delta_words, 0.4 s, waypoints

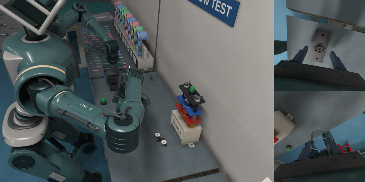R -63 659 735, -31 95 3, -8 0 -100, 55. L -120 745 1165, -1 100 5, 97 0 24, 74. Base. Camera 790, 2 58 81, 100 -3 0

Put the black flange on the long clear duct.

R right 19 up 152 away 59 cw 13 close 5 L right 0 B500500500
